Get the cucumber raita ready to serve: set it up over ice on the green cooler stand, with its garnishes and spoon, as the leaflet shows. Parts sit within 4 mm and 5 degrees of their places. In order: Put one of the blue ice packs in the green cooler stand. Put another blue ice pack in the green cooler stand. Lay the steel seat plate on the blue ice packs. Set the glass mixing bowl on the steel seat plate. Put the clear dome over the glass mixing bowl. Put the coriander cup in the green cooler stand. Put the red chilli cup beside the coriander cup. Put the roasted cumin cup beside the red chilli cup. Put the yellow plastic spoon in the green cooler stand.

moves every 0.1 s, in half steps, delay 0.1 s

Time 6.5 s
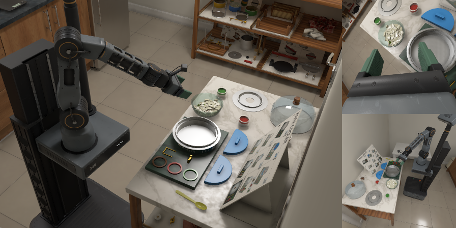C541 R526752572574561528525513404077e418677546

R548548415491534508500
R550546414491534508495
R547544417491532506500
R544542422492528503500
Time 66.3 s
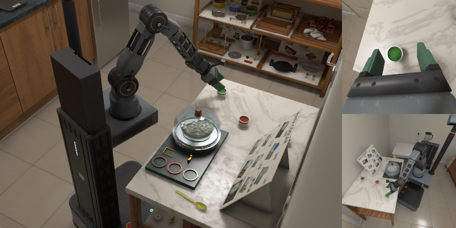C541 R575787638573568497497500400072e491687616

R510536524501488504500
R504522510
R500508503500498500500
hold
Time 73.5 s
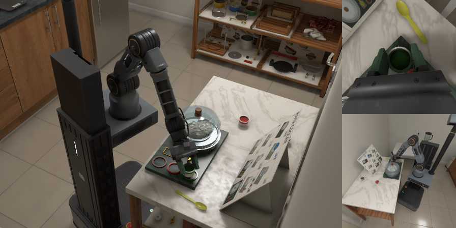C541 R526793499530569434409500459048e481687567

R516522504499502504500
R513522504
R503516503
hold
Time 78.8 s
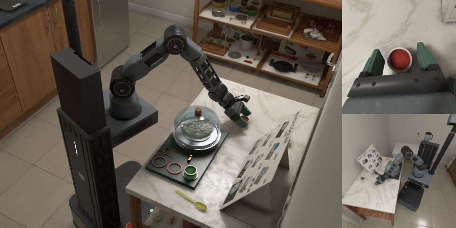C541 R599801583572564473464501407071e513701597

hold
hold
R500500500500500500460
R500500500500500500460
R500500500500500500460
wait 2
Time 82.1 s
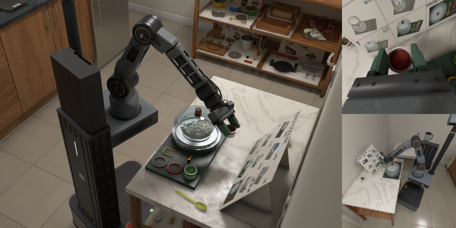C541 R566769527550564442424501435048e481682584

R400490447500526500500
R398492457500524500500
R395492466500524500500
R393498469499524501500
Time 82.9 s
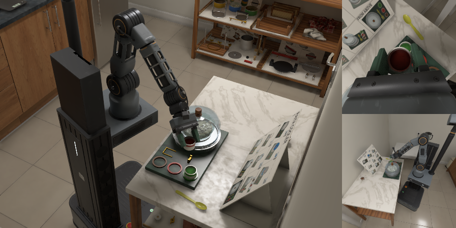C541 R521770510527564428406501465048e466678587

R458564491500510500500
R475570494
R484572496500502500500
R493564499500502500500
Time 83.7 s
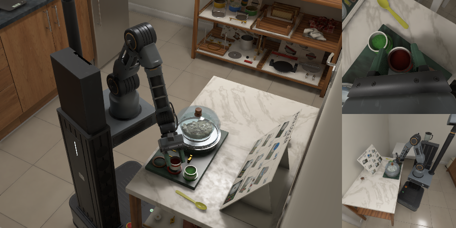C541 R512793508522564426404501472048e478684571

hold
R500510500499500501500
R499520501497500503500
R499520501497500503500
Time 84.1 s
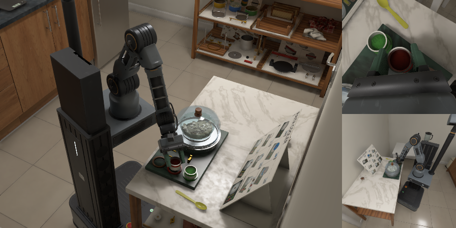C541 R512794508522563426404500472048e480686570

R500514500
R500508500
hold
hold
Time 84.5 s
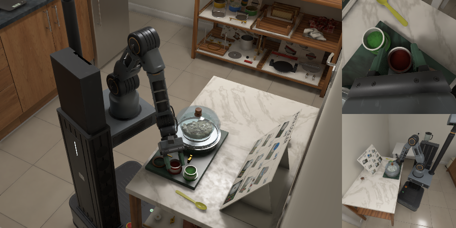C541 R512797508521563425404499472048e481687568

R500500500
hold
hold
hold
R500500500500500500512
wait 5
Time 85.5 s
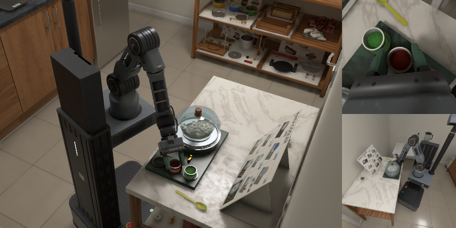C541 R512797508521563425404499472060e481687568

hold
hold
R500484500
R500462500
R500436503
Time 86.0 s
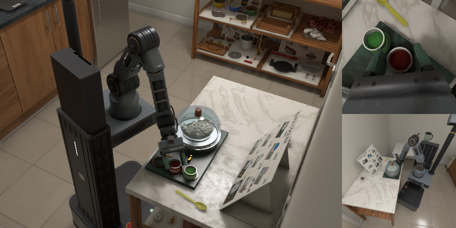C541 R512794508521563425404499472060e478684571

R503414503
R517402509500498500500
R532404516500494500503
R555420527501490501500
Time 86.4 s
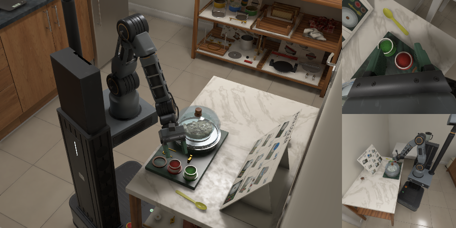C541 R514775509522563426404499471060e466678587

R575440538501486501500
R589466547501484501500
R595486550501484499500
R597496550501484499500
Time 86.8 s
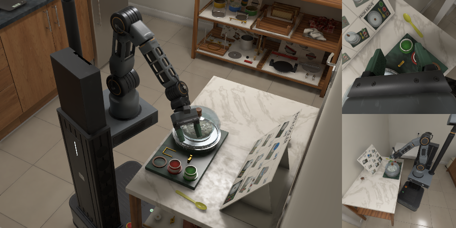C541 R531764518529564429408498461063e466677591

R597500550501484501500
R596502551501482501503
R596502551503482500500
R596502551503482500500
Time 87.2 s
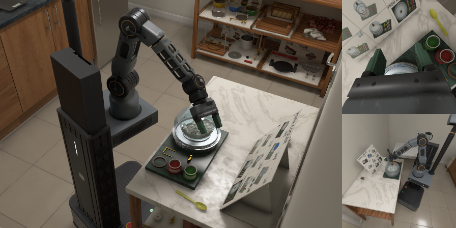C541 R553764529538565434414499449063e475679589

R596502551501482501500
R597502550500484500500
R597500550501484499500
R596502551503482500500
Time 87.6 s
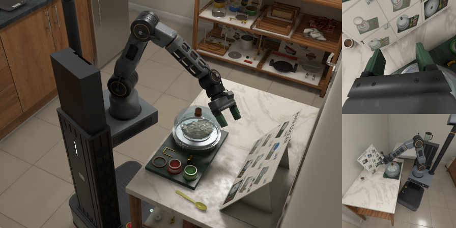C541 R575764541545566440421499439066e487683589

R595502550501482501504
R595502550500484500500
R597502550500484500500
R597502550501482501500
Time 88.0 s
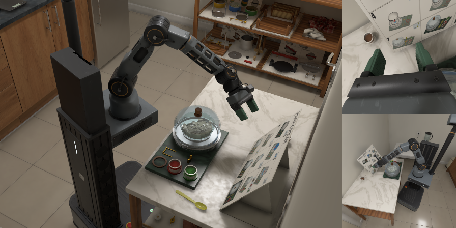C541 R596764553552567447429499429068e499690591

R596502548501482501500
R596500540500482500500
R599502526500482500500
R596506495501480501500
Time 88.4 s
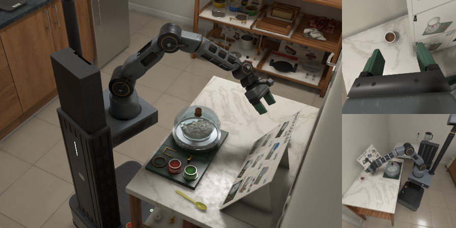C541 R618764563558568456440499420070e512701592

R588514466501480501500
R567532459500486500500
R545554469500492500500
R528568483500496500500
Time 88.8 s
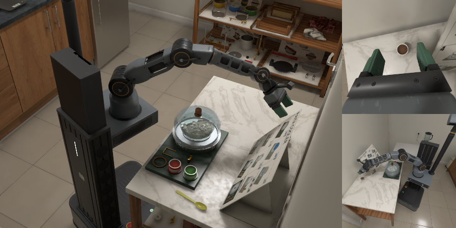C541 R635769558562570465451500413070e523717588

R518574487
R514576492
R514572494
R513560496
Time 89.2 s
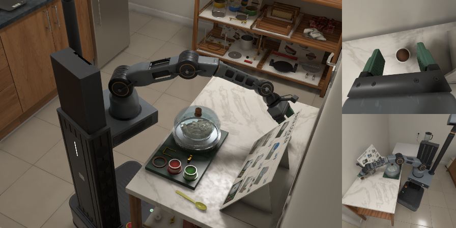C541 R640785556563570465452500412070e528728586

R510548496
R503526497
hold
hold
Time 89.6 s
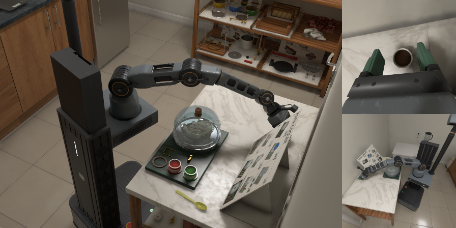C541 R641793556563570465452500413070e530733586

hold
R501512499
R501526496500498500500
R501536496
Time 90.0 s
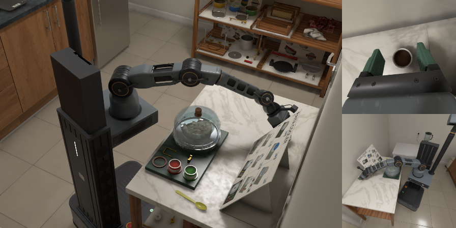C541 R641795556563570465452500412070e530735585

R500538497
R500530500
R500518500
R500510500
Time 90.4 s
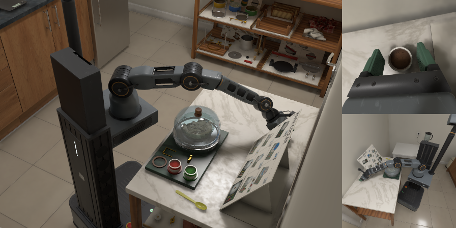C541 R641802555563570466452500412070e531739585

hold
hold
R500498500501500499460
R500500500501500499460
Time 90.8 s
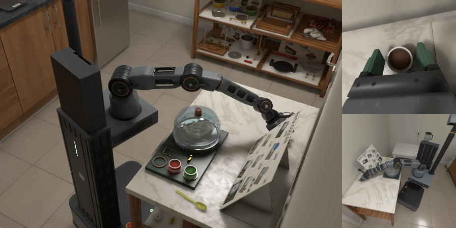C541 R641803555563570466452500412070e531739585

R500500500500500500460
hold
R499500501500500500460
R499500501500500500460
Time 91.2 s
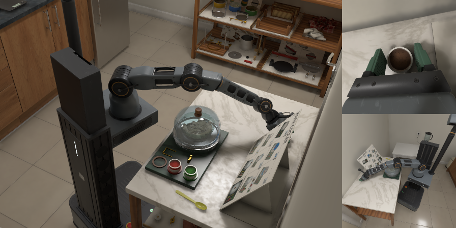C541 R641803555563569466452500412053e531739585

R500500500500500500460
R500500500500500500490
R500500500500500500490
R500500500500500500490
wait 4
R496482501
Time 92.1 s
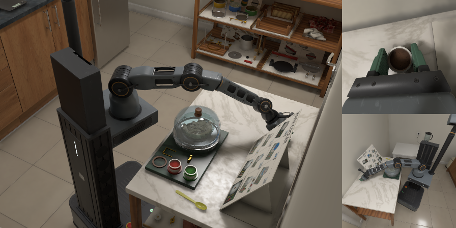C541 R641803555563569466452501412049e531739585

R490462501
R486436503
R482418504
R477406506
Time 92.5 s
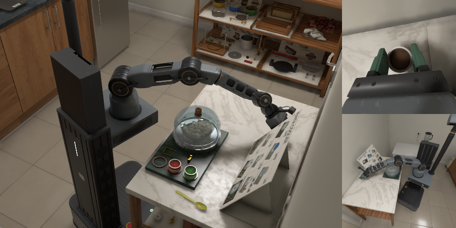C541 R638790556564569466452501412049e528727586

R472400506
R466402503500504500500
R456408498500508500500
R441420491499512501500
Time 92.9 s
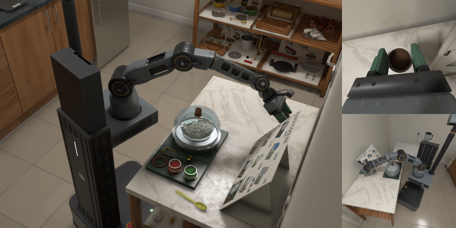C541 R631768556563569464450501413049e519710587

R424432483500516500500
R411454476501522501500
R403474473501526501500
R398490469501528501500
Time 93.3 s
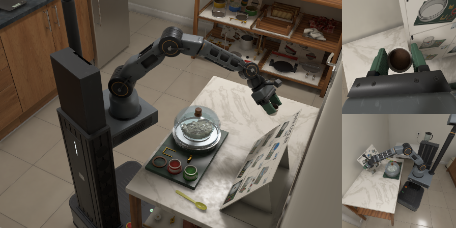C541 R612758552557569455437501422049e505695588

R395498466501530501500
R398502466500530500500
R398502466500530500500
R395502466501530501500
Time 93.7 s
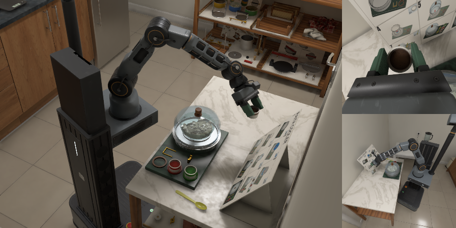C541 R589757544546569444422501438049e492686589

R394502467501530501500
R397502467499530501500
R397502467499530501500
R395502466501530501500
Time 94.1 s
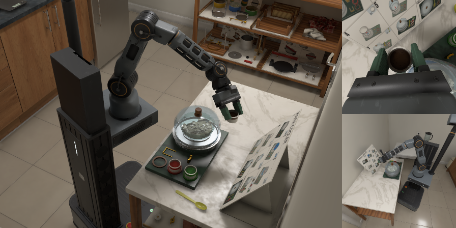C541 R565757537532569435410500456049e479680590

R394500467501530501500
R394500467500530500500
R394500467500530500500
R395502469501530501500
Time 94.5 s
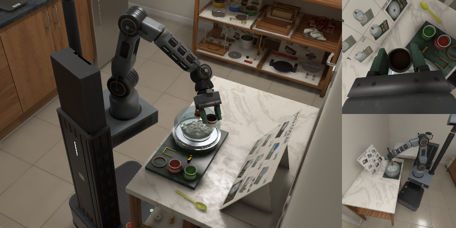C541 R542757530517569430403501477049e467677593

R395502469501530501500
R395500469500530500500
R394500467499532501500
R394508467499532501500
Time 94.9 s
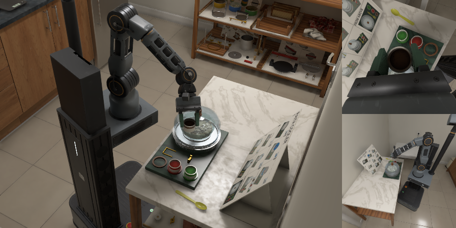C541 R519757523501569428400501499049e458676596

R400518470500528500500
R412532474500524500500
R429546480501520501500
R451558484501516501500
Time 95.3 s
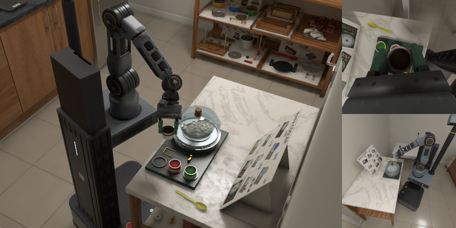C541 R500764518488570429402501518049e456676597

R468566490500510500500
R482572496500506500500
R492574497
R496574499
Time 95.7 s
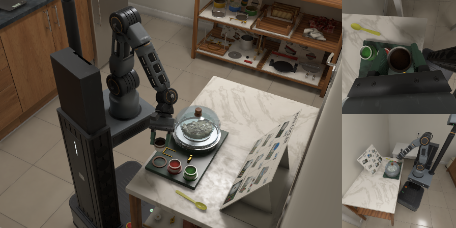C541 R495779516484569430403501523049e466677588

R500570500
R501560501
R501546501
R499526501
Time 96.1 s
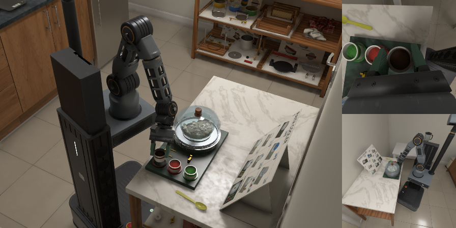C541 R495792516484569430403501523049e476682577

hold
hold
hold
R500510503501500501500
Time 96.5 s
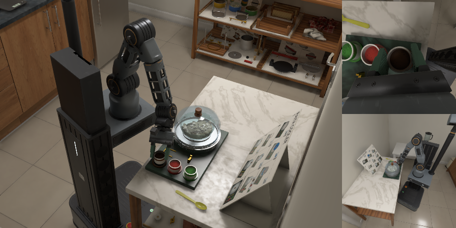C541 R494793516484569430403501523049e477682577

R500522503500500503500
R501522501500500503500
R500514500
R499506501
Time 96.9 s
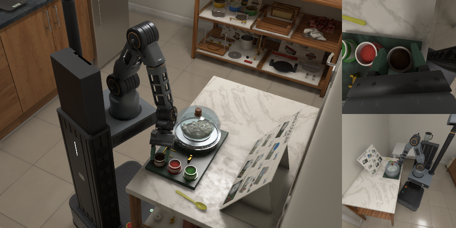C541 R494797517483569430403499523049e480684574

hold
hold
R500500500500500500500
hold
hold
hold
R500500500500500500512
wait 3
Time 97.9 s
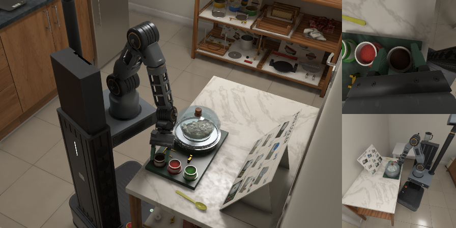C541 R494797517483569429403499523048e480684574

hold
hold
hold
hold
R500482500
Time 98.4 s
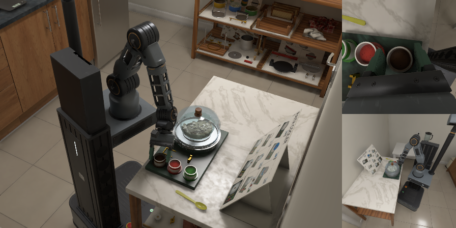C541 R494797517483569429403499523060e480684574

R499464499500502500500
R499454493496508496500
R501454482492516491494
R503472472492526491500
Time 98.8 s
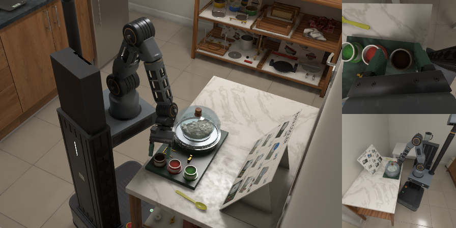C541 R494789516481568429404502527060e474681579

R504494465493532493490
R504506462494536494500
R503506463494536494494
R502504467494536491500
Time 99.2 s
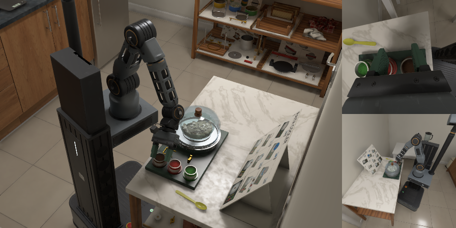C541 R495788508467565432414509550047e480684573

R502504467494536491496
R504506467494536491500
R504506467494536491497
R506506469494534491500
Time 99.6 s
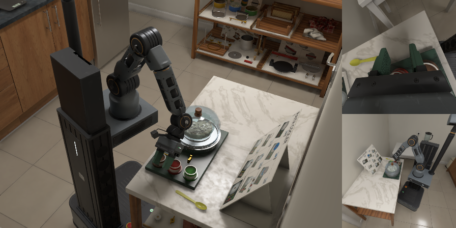C541 R496789501453565440432516571040e485689566

R506506472496534490497
R509506472496536490500
R510506473496536490500
R511506475497534489500
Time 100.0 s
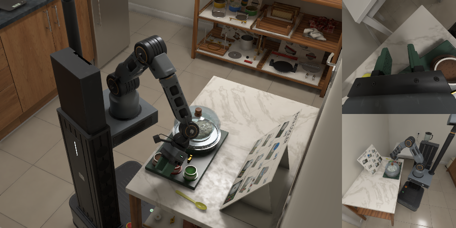C541 R498790495443567453455523586037e489695560

R514506475499534487496
R517506477497534486500
R520506477497534486500
R520506477500532486500
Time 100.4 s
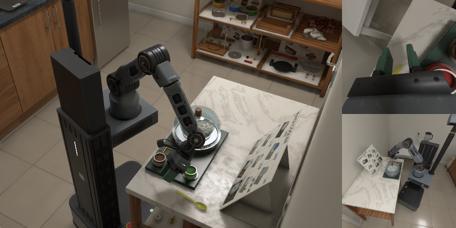C541 R502792489439572467482528594033e492701554

R521508479501532484500
R526508480501532484500
R527508482503532483497
R530508482504532482500
